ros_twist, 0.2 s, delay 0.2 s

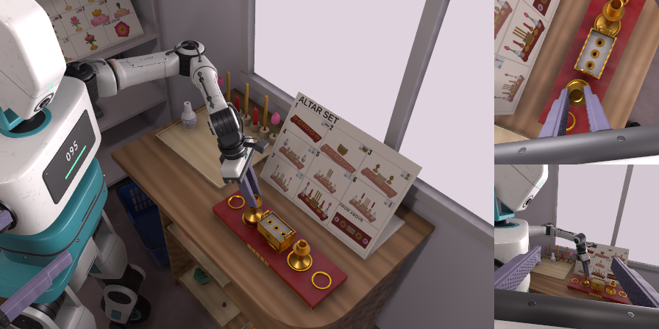R 222 -259 481, 37 92 -7, 93 -38 -4, 128. L 510 180 130, 30 -4 -95, -13 -99 0, 26. Camera 629 -614 1089, -12 68 -72, 98 18 0

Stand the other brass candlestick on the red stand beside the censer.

right_twist: {linear: {x: 0.000, y: 0.000, z: 0.000}, angular: {x: 0.00, y: 0.00, z: 0.00}}
right_gripper: {position: 0.128}
left_twist: {linear: {x: 0.001, y: -0.001, z: -0.038}, angular: {x: 0.00, y: 0.00, z: 0.00}}
left_gripper: {position: 0.020}
